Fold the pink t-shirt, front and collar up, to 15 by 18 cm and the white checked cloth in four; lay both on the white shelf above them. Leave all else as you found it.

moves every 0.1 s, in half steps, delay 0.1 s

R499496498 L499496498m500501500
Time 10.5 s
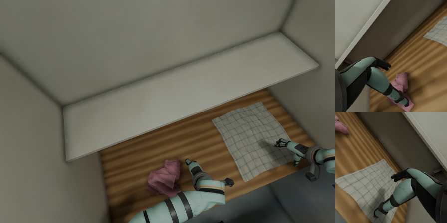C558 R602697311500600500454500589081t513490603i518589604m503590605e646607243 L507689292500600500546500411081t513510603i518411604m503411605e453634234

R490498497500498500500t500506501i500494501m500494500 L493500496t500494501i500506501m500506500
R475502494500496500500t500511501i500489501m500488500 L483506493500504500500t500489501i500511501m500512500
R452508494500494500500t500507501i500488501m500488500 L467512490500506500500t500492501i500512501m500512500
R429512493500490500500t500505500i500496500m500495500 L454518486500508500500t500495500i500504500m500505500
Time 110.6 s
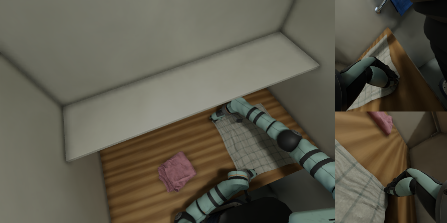C558 R543748381495599515401497485000t511541603i518537603m503538605e604685321 L572747297500600500416500446000t512465604i518459605m504457606e493723248

Lt506467480
R502504496 L502502498t507470481
hold
hold
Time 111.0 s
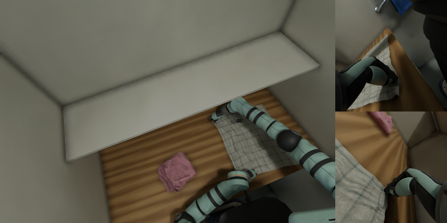C558 R543748381494599515401497485000t511541603i518537604m503538605e604685321 L572747297500600500416500446000t511456602i518462604m503460604e493724248

R502502498 Lt506475483
hold
hold
R502504496
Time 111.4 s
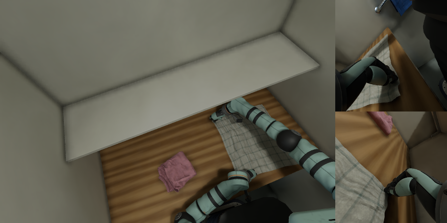C558 R543748381494599515401497485000t511541603i518537604m503538605e603685321 L572747297500600500416500446000t511455601i518462603m503460604e493724248

hold
hold
Li498518489
R502502496
hold
R502504496
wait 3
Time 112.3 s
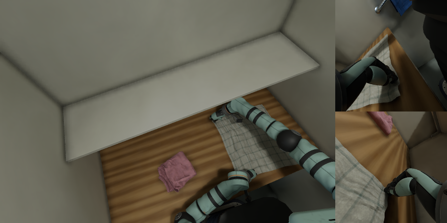C558 R543748381494599515401497485000t511541603i518537604m503538605e604685321 L572747297500600500416500446000t511454601i517462603m503460604e493724248

R502502496
hold
R502504496
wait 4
R502502496
hold
R502504496
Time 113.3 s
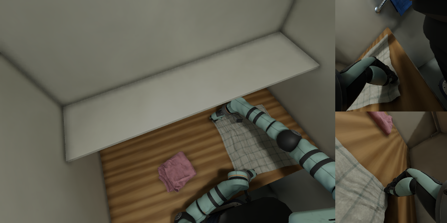C558 R543748381494599515401497485000t511541603i518536603m503538605e604685321 L572747297500600500416500446000t511454601i517462603m503460605e493724248

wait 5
R502502496
hold
hold
R502498496 L498494500
R501494494 L498490498
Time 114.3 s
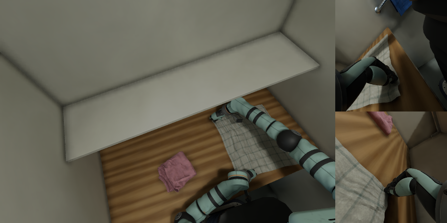C558 R543747381495599515401497485000t511541603i518537604m503538605e604685321 L572747297500600500416500446000t511454601i517462603m503459605e493723248

R499486494502500500500 L498484498502498500500
R499478494i496480487 L496480498
R499480494502500502500 L496482496
R501488494 L498488496t505482489i498514492m501509495
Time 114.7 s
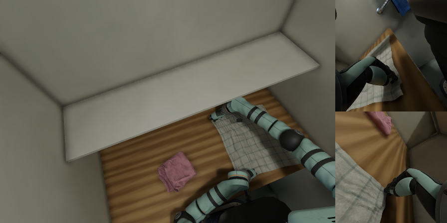C558 R542745381494599516401496485000t511542603i518537604m503538605e608686322 L571744297500600501416500446000t511454601i517462603m503459605e492723249

R501494494t506530481 Lt503488493i500510496m501506497
Rt501495501i500505501m500503500 Lt501494496i500506498m500504498
R500496498i500505502 Lt500501499i502502499m499502499
Rt501500499i500501501m500501500 Lt500506501i503499501m500501500
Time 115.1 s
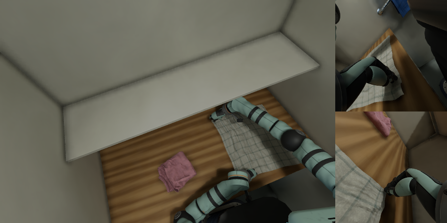C558 R542744381494599516401496485000t511540603i518541605m503541605e609687322 L571744297500600501416500446000t512456601i519461604m503459605e492723249

R500496496t501507496i500495498m500498499 Lt498506501i501497501
Rt500502499i500497499m500499500 Lt498504500i501499500
Rt500499500i501501500m500501500 Li501499500
Rt499496501i501502501m500501501
Rt499497500i501502501 Li501498501
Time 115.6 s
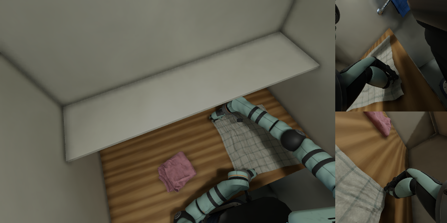C558 R542744381494599516401496485000t512540603i520541605m503541605e609687322 L571744297500600501416500446000t512458600i520460604m503460605e492723249

Rt499499499i501500500m499501500
R500494496500504500500t499493501i501504501m499506501 L498496500500498498500t497509502i502494502m499494501
R502492496498508500500t498482502i501514503m499516503 L498494500500494498500t497520502i502485503m499484502
R506492497496510500500t499476502i501524503m498520502 L498494500500488500500t497526502i502479504m499481502
R506490497496514500500t500481500i499518500m500513499 L496494502500484500500t499521501i500484502m500484500
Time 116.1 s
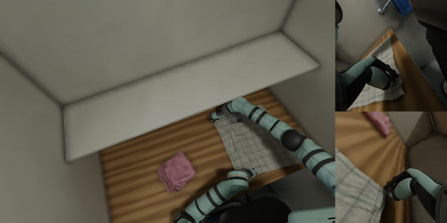C558 R543744380495599515401496489008t510529604i521550607m502551607e611687322 L571743297501600500418501443007t510469601i522450607m502450606e493724248

R506490497494518501500i499512499m501509498 L496494502500482500500t501511501i499489500m501490499
R506492497494518501500t501496500i498503498 L496496502502482500500i497496498m501495499
R506494497494518501500 L494496501502484500500
R506496497494516501500t501500501m501501500 L494496499500484498500t501500501i498500499e498500500
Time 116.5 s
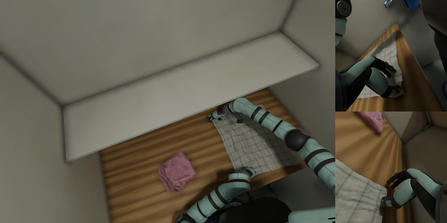C558 R544743380496599511400495502036t511515604i520564606m502563606e615688322 L570743298501600501426501432035t510485603i521437607m503437606e495725245

R506496497494516499500i499500500m501500500 L496496502500482498500t501500501i499500499e493498505
R506496497494518499500i499500500 L496498502500482500500i499500499e498498504
R506496497494518501500t501501500i499499499 L496498500500484500500t501500501
R509496495494516501500 L496498500502484500500i499500500
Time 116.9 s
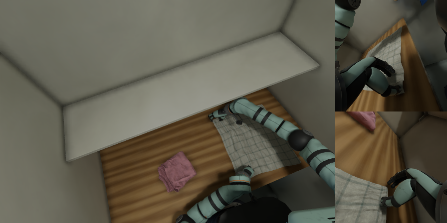C558 R546742380497600507401496516035t511515604i518563606m503563606e619689322 L569742299501600501436501423035t511485604i519437606m503437606e494725245

R509498495494516499500m500499500 L498500500502482500500t501499501i499500500m501500500
R507500495494518497500 L498502502500482500500
R504504496494516497500 L498506500500486500500
R502508498496512500500 L498508500500488500500t501500500
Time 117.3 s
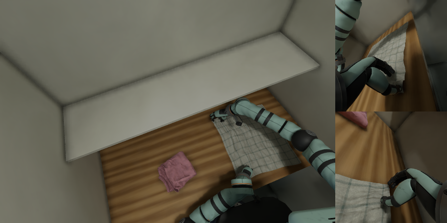C558 R547743379498600502404498529034t512516604i518562605m503563606e621689322 L568743299501600501447502415034t512484605i518437606m504437606e497727242

R500512498498508500500 L498512500500492500500
R500514496 L498514498
hold
R500500498 L500500498
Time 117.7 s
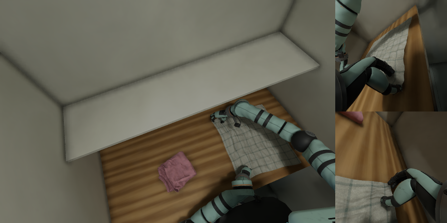C558 R547746379499600501406498534034t512516604i518562605m503563606e620690321 L568746299501600501451502413034t513484605i518437606m504437606e497727241

L500498498
hold
hold
R500498498 L500500498
R500502498 L500502498
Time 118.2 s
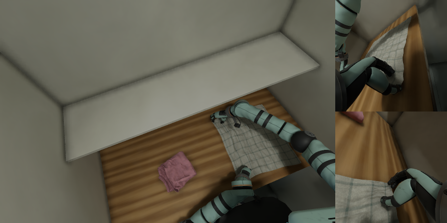C558 R547746379498600501406498533034t512516604i518562605m503563606e620691321 L568746299501600501451502413034t513484605i518437606m504437606e497727241

R500504496 L500502498
R500504496 L500502498
R500506496 L500502498
L498504498
